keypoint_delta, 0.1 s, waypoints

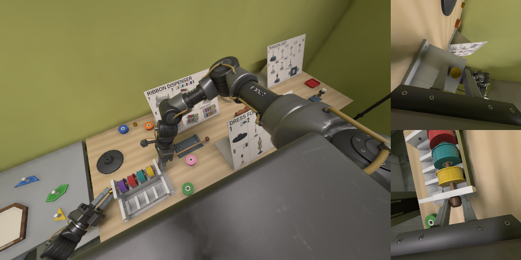R -163 643 235, -23 88 -40, -48 26 84, 26. L -370 647 113, 47 9 88, -10 -98 16, 34. Base. Camera 737, 0 83 56, 100 0 0

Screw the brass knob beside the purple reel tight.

R501500501493504510506497486 L498492501504539496503494496 B500500500
